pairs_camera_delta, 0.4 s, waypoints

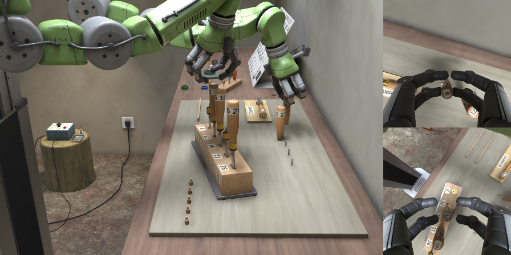R 44 -125 1128, -15 77 62, 85 -22 48, 32, tips 18 -24 131, 18 24 130, -18 24 130, -18 -24 131. L 295 -79 1301, 37 83 41, 20 36 -91, 3, tips 18 13 127, 18 -6 126, -18 -16 131, -18 16 131. Base. Camera 535, -3 -93 -38

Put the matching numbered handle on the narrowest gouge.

R: position x=+87 y=+8 z=-23 grip=-1 thumb thumb_x=+0 thumb_y=+1 thumb_z=+0 index index_x=+0 index_y=+0 index_z=+0 middle middle_x=+0 middle_y=+1 middle_z=+0 ring ring_x=+0 ring_y=+0 ring_z=+0 | L: position x=-17 y=-10 z=-10 rotation rx=-0.1 ry=-0.7 rz=-0.3 grip=-1 thumb thumb_x=+0 thumb_y=+1 thumb_z=+1 index index_x=+0 index_y=+1 index_z=+0 middle middle_x=+0 middle_y=+10 middle_z=-5 ring ring_x=+0 ring_y=-10 ring_z=-5 | base forward=+0 left=+0 turn_left=+0.0
